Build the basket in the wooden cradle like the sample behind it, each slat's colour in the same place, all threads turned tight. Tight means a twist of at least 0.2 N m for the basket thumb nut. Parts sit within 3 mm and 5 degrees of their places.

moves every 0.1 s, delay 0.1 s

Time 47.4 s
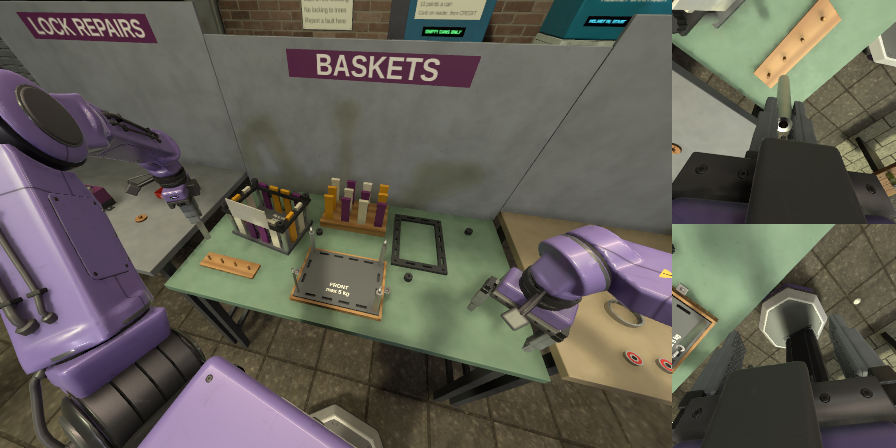C545 R582617295500600500567500426094e617537222 L396618374500600500532500405016e421523304

B507500513
B514500529
L499501501 B521501544
R499501504 L498502502 B527501557
B532502566
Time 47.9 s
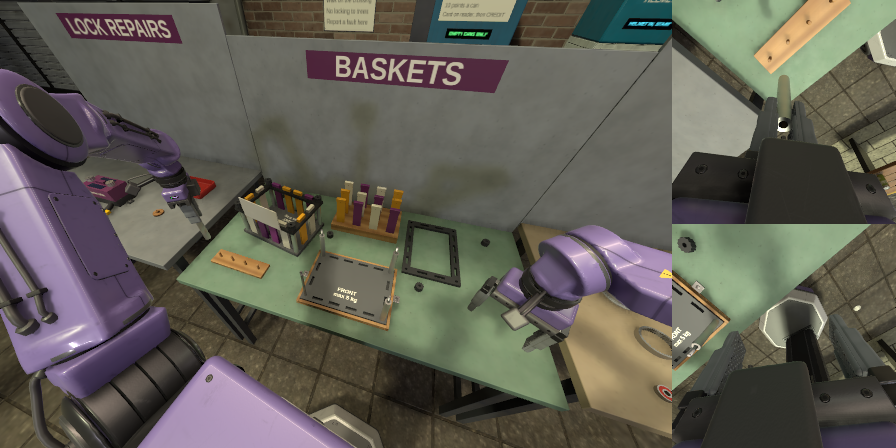C545 R582617295500600500567500426094e616537223 L396618374499600500532500405016e421523305

L498500500 B535502572
B537503575
B537503575
B535503572
B532502564
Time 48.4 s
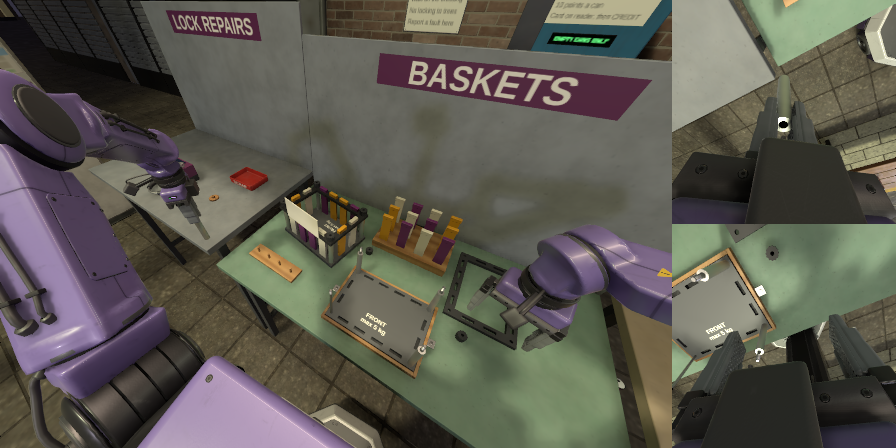C545 R582617295500600500567500426094e616537222 L395618373500600500532500405016e421523304

B528502555
L500499499 B522501543
L501499499 B515501530
R500499497 B507501515
R501499496 L502498499
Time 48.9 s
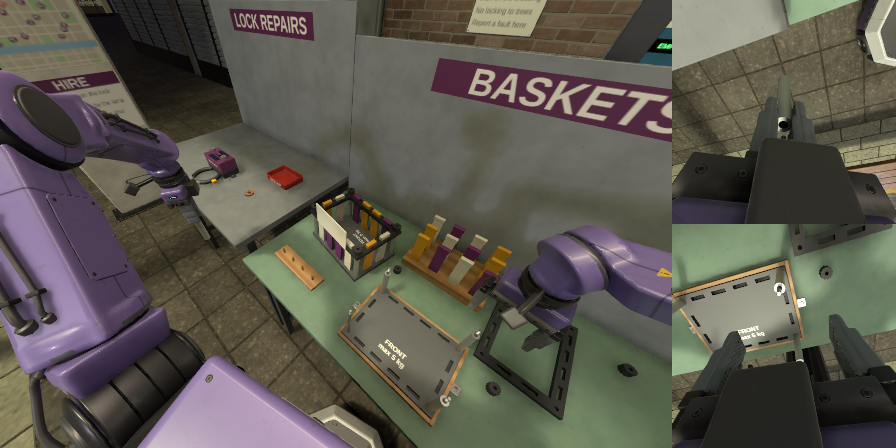C545 R582617295500600500567500426094e616537222 L395619373500600500532500405016e421523303

hold
hold
hold
L500501501
hold
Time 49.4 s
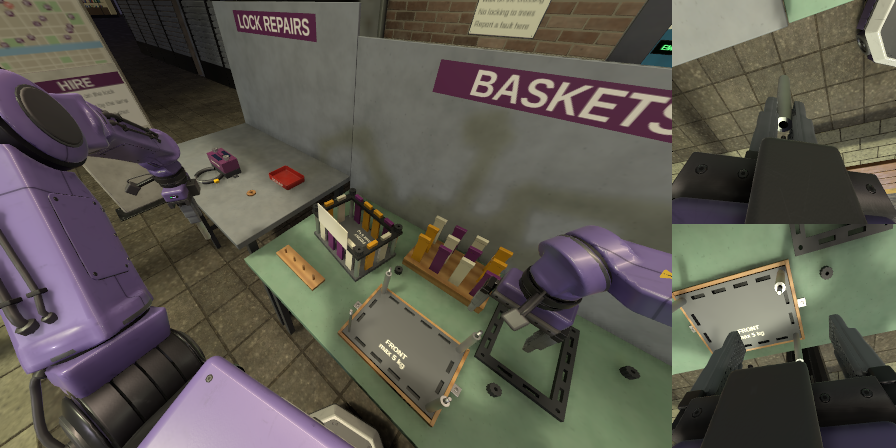C545 R582617295500600500567500426094e617537222 L396618374500600500532500405016e421523304

hold
hold
hold
hold
B500500500
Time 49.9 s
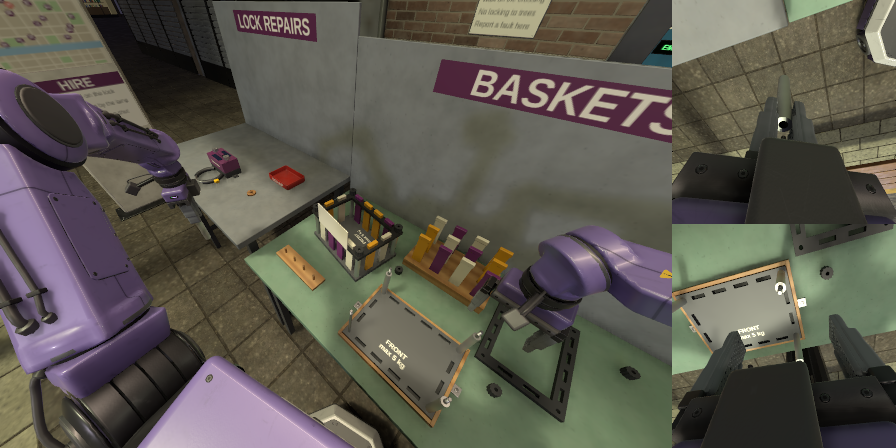C545 R582617295500600500567500426094e617537222 L396618374500600500532500405016e421523304

Le495501498
Le489502495
L501499500e485503493
L512498502e492500495
L527497504
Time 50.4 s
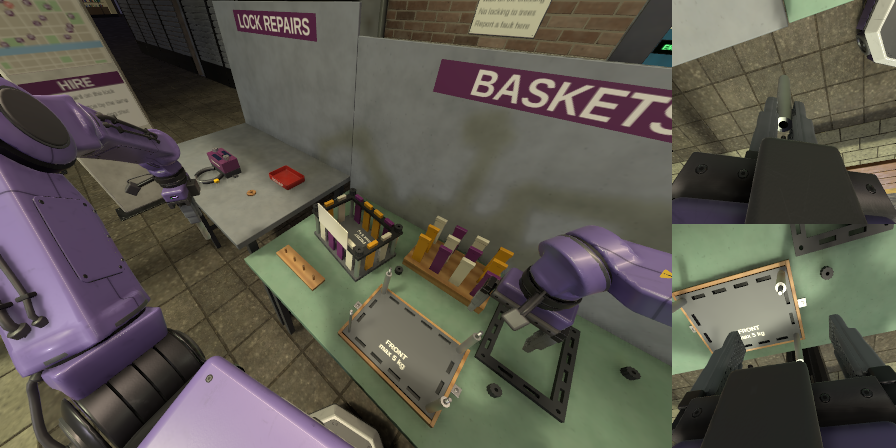C545 R582617295500600500567500426094e617537222 L396618374500600500532500405016e418524303

L547495507
L561493507
L570492506
L573491503
L573491500
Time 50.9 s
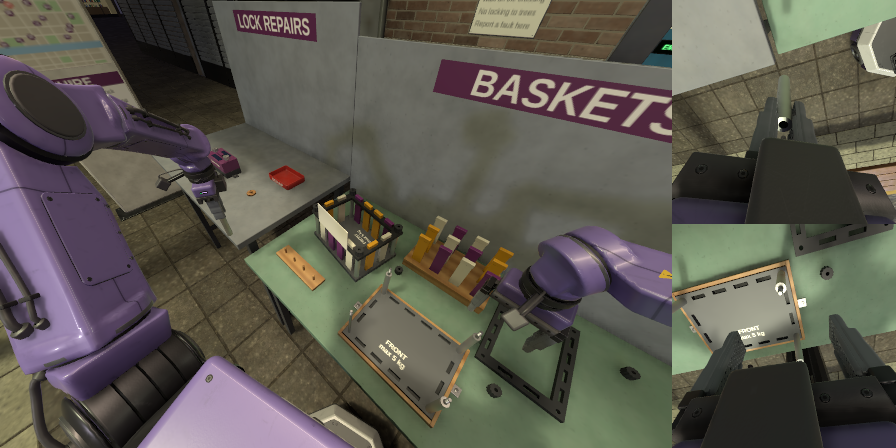C545 R582617295500600500567500426094e616537222 L420616376499600500532500405016e428520303

L573491497
L572491492
L572491488
L571491482
L570491478
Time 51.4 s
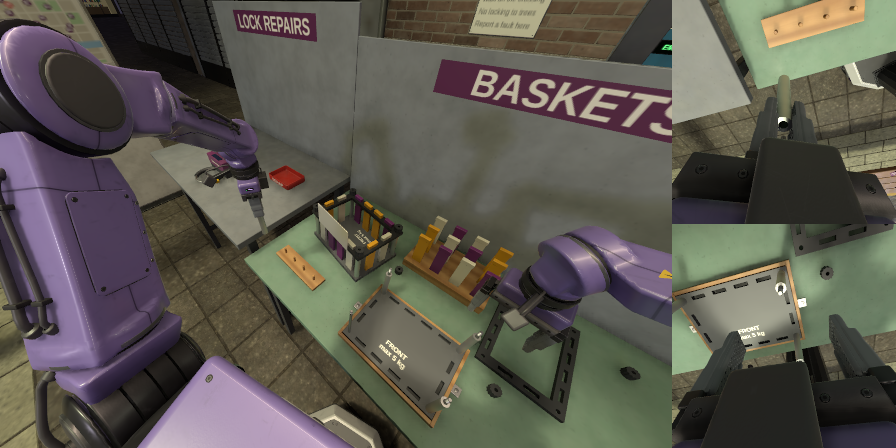C545 R582617295500600500567500426094e617537222 L450612373499600500532501405016e443515301

L567490472
L565490467
L562490462
L559490458
L556490454
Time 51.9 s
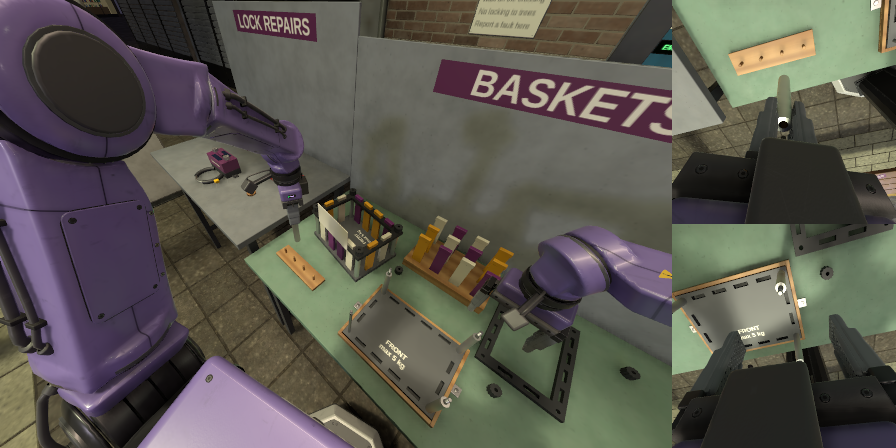C545 R582617295500600500567500426094e617537222 L474609361499600500532501405016e453511293

L552490450
L543492453499500499500e497493476
L532494459e457499504
L525495467e444503518
L521494472e450505520
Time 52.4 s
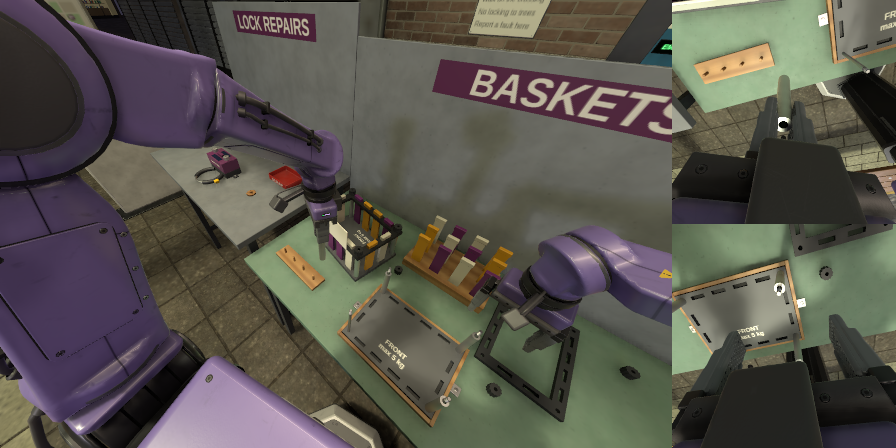C545 R582617295500600500567500426094e616537223 L492606343499600500532500405016e455507283

L523493466e465506514
L530492454e474505509
L534492442e482504506
L533493437e489503505
L526500446e494504509
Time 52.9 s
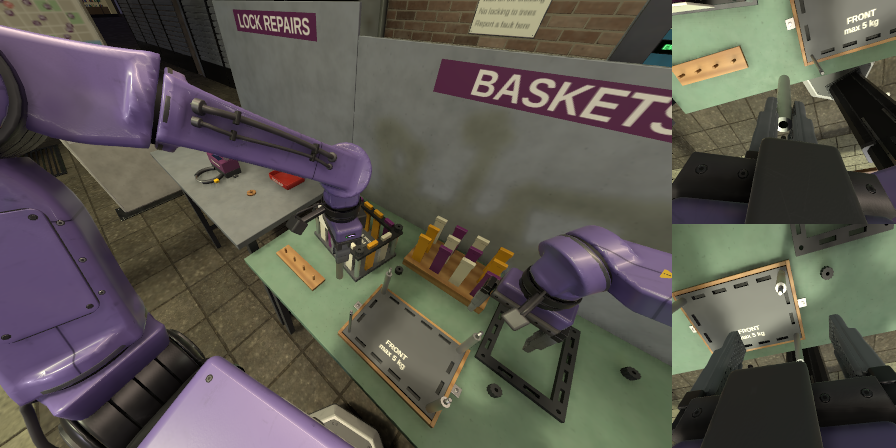C545 R582617295500600500567500426094e616537222 L504603325499600500532500405016e440509288

L518509460e499506513
L510513477e501506513
Le501504509
L502504496
hold
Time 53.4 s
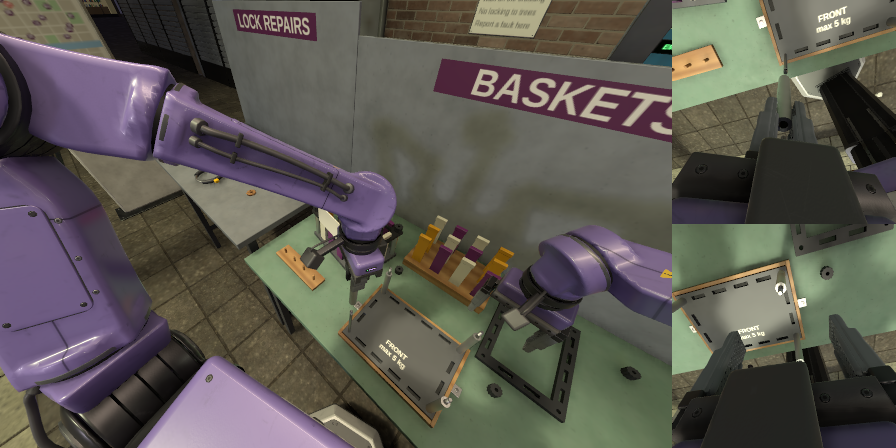C545 R582617295500600500567500426094e617537222 L510606312500600500532500405016e439511292

hold
hold
L499511500e501503509
L499521500e503508517
L499528499e504512524
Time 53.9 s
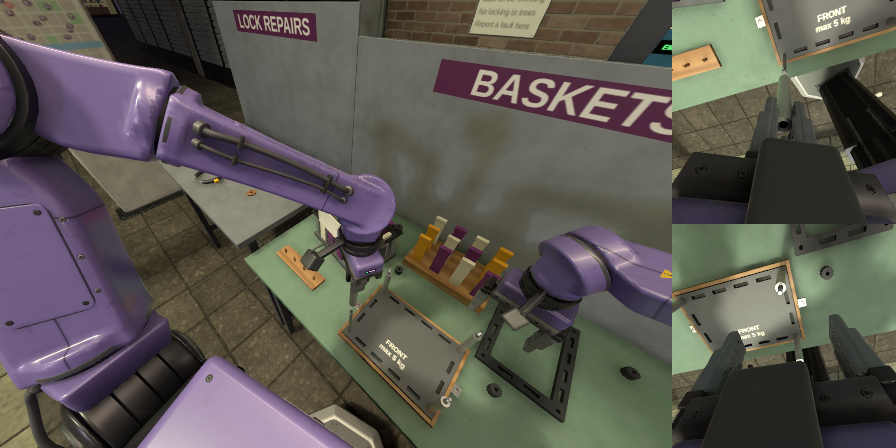C545 R582617295500600500567500426094e617537222 L510609311500600499532500405016e439512295

L500528499e504513524
L500526499e505511520
L500525499e509508514
L500531500e517507513
L500541500e525508514
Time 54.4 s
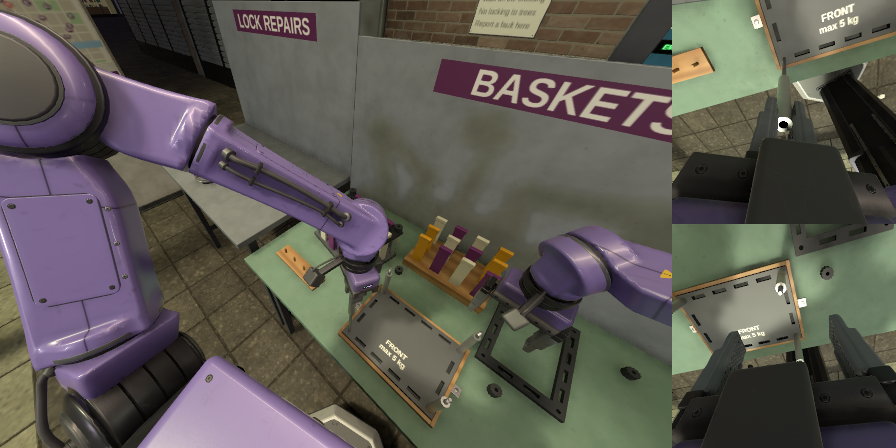C545 R582617295500600500567500426094e617537222 L510620311500600499532500405016e443516303

L500553500e534511517
L500559500500500501500e541515518
L500559500e546517515
L500555500e546517511
L500544500e538515507
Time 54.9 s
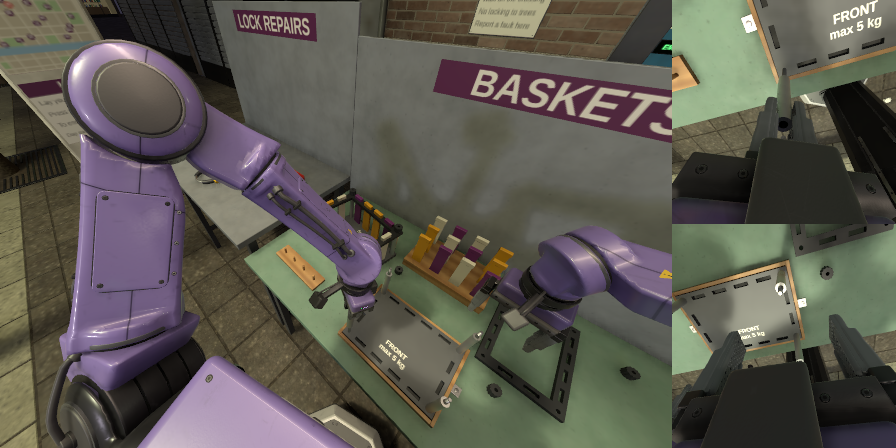C545 R582617295500600500567500426094e617537222 L510643311498600499532500405016e459522309

L500532500e528512504
L500518500
hold
L500500500
hold
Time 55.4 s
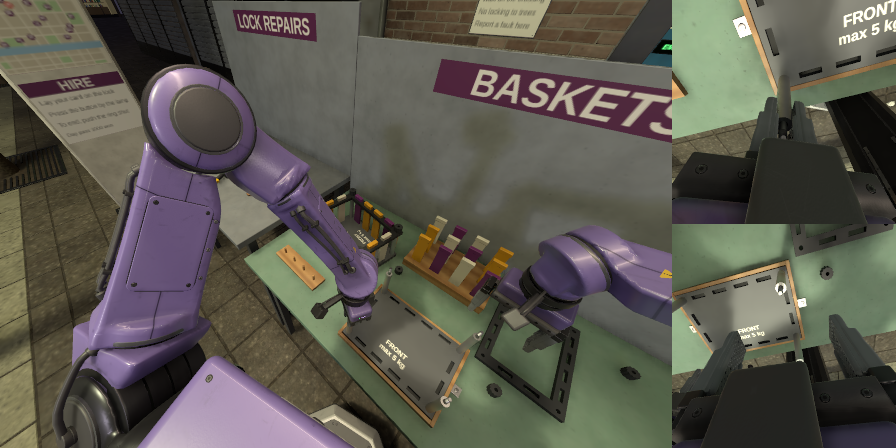C545 R582617295500600500567500426094e617537222 L510651311499600500532500405016e466525310

hold
hold
hold
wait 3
L500489500
L500478500
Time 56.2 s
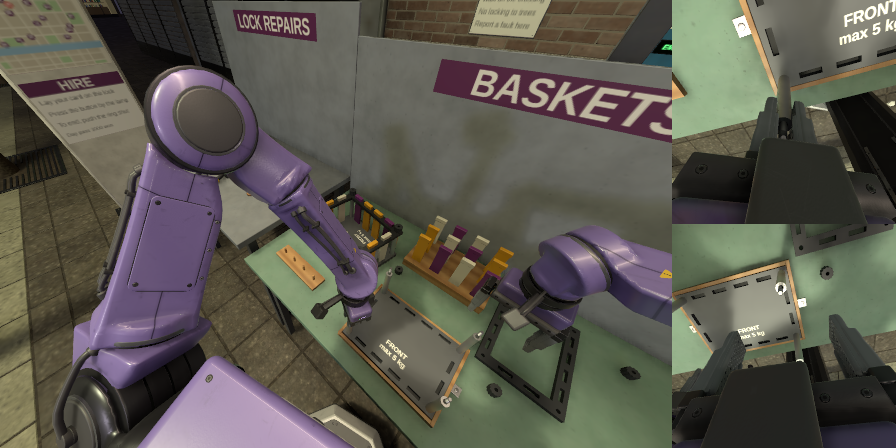C545 R582617295500600500567500426094e617537222 L510650311499600499532500405016e465525310

L500466500
L499460499
L500457500
L500456499
L500457500500500500500e467490489
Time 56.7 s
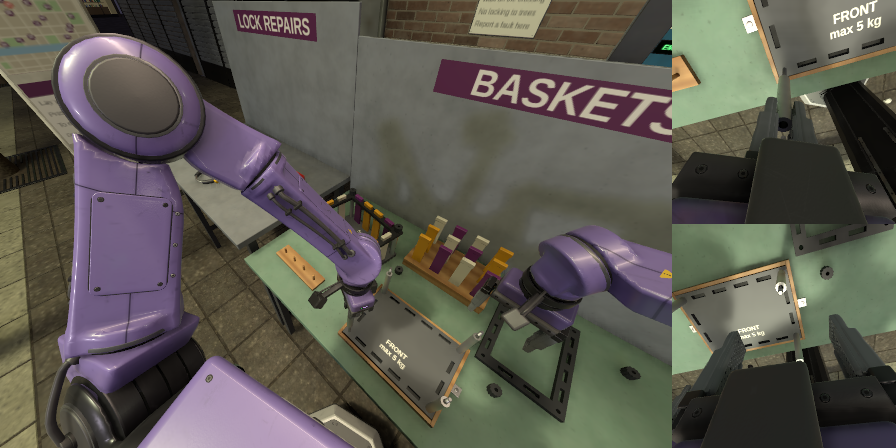C545 R582617295500600500567500426094e617537222 L510634311499600500532500405016e454518306

L500456500
L499456500
L500456500500500499500
L500457499e474496490
L500458499e473501498
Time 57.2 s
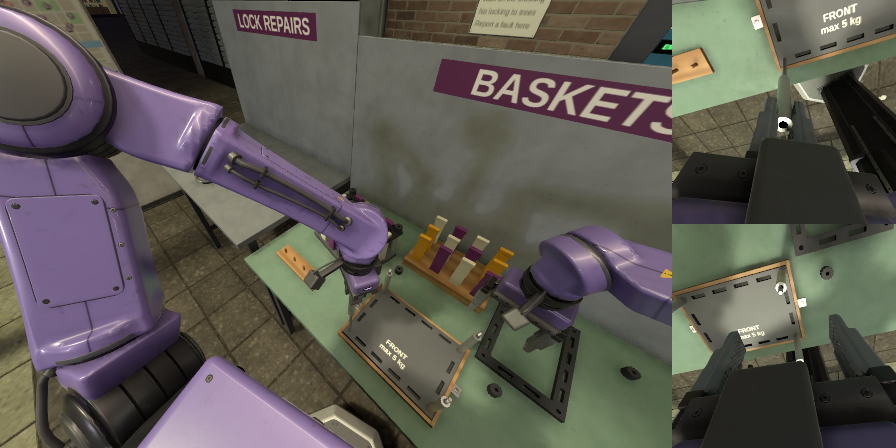C545 R582617295500600500567500426094e617537222 L510616311500600500532500405016e441515300

L500462500e475506504
L500469501e479508507
L499481500e487507506
L500490500
hold
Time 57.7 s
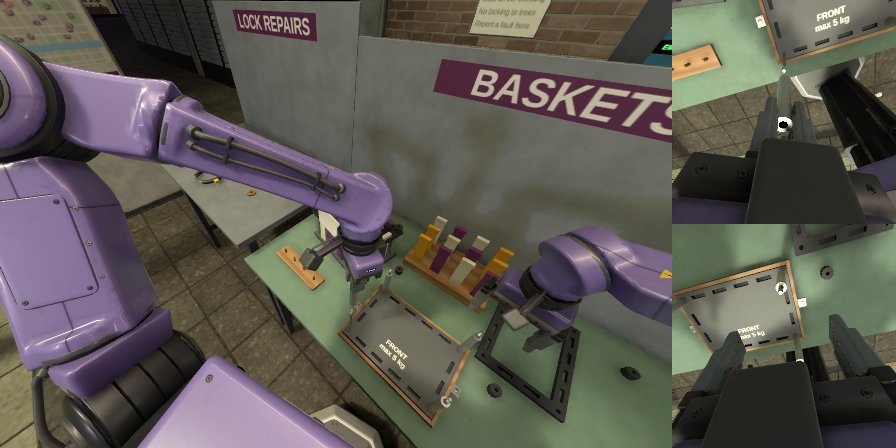C545 R582617295500600500567500426094e617537222 L510605311500600500532500405016e434517302

hold
hold
hold
L499510500e501506508
L500519500e502511516
L500527500e505512518
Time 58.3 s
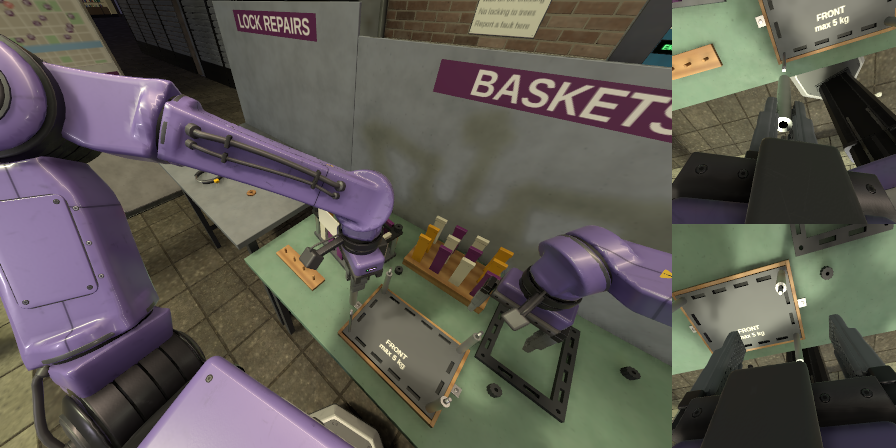C545 R582617295500600500567500426094e617537222 L510606311500600500532500405016e433519304

L501528501e508509515
L500525501
L500520500
L500516499
L500512499
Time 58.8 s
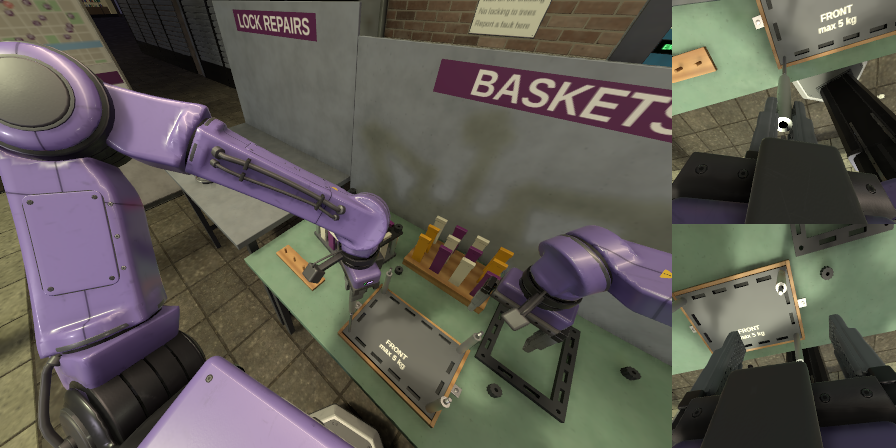C545 R582617295500600500567500426094e617537222 L510616311500600500532500405016e437521309

L500508500
L500504500
hold
hold
hold
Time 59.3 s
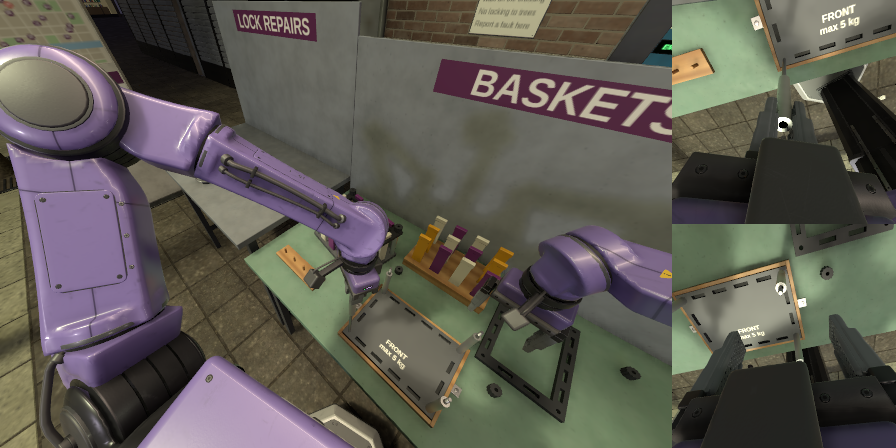C545 R582617295500600500567500426094e617537222 L510619311500600500532500405016e438522309

L500509500
L500520500
L500534500
L501544500499500501500e524513516
L501551500e529517519
L500554500e532519519
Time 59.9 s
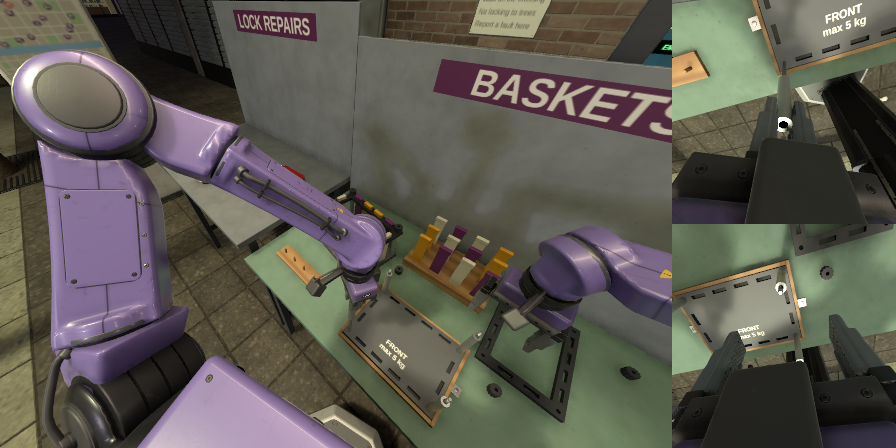C545 R582617295500600500567500426094e617537222 L511630311499600499532500405016e446525314

L500550500e531517516
L500544500e528516513
L500534500e522514509
L500524500
L500514500
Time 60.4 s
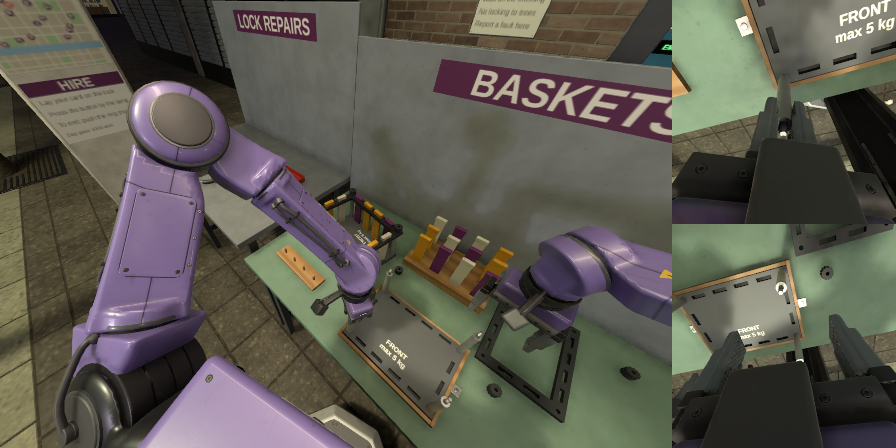C545 R582617295500600500567500426094e617537222 L511649312499600499532499405016e456532319

hold
hold
hold
L500503500
hold
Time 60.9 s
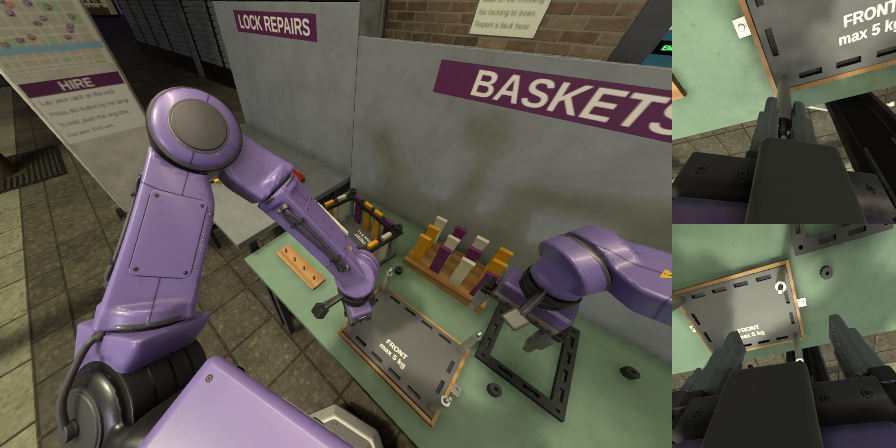C545 R582617295500600500567500426094e617537223 L511651312499600499532500405016e457532320

R500500501500512500500 L500503500500500500516
R500500500500533500500
R500500500500553500500 L500498500
R500500500500564500500 L500488500
R500500500500568500500 L500476500
